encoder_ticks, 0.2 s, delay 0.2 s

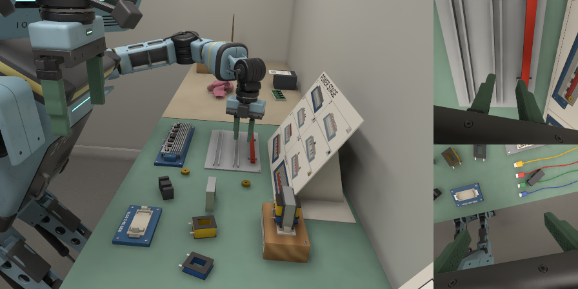R joints 34 126 30 105 -44 107 -149, 339 -382 343, 0 0 -100, 0 -100 0, 110. L joints 133 29 -102 81 -77 87 -52, 585 166 72, -2 -1 -100, 97 -22 -1, 32. Torso joints 361. Base. Camera 557 -830 523, -5 90 -44, 100 7 5
2439,3479,2392,3246,1546,3269,358,110,3562,2378,892,2971,1172,3034,1453,32,361,0,0,2048

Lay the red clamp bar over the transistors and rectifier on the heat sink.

2440,3478,2392,3246,1546,3269,358,110,3529,2311,882,2840,1157,3018,1535,32,361,0,0,2048
